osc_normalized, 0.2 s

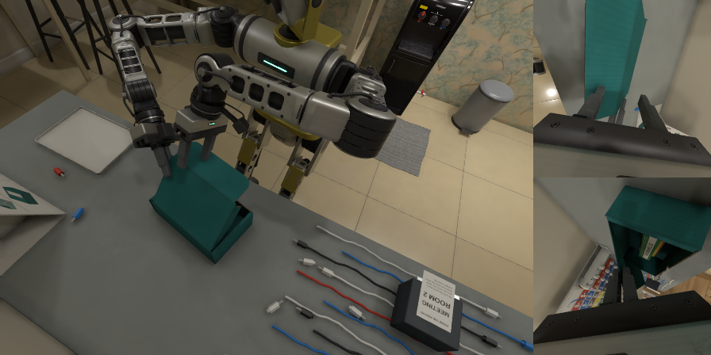R 476 -61 1001, 42 74 -53, -79 0 -62, 5. L 440 1 1069, 42 -4 -91, 90 -9 42, 59. Base. Camera 684 328 1579, -49 -26 -83, -57 82 8

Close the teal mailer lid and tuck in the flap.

[-0.043, 0.007, -0.040, -0.008, -0.155, -0.001, 0.93, -0.062, 0.004, -0.185, 0.000, 0.000, 0.000, -0.08, 0.000, 0.000, 0.000]
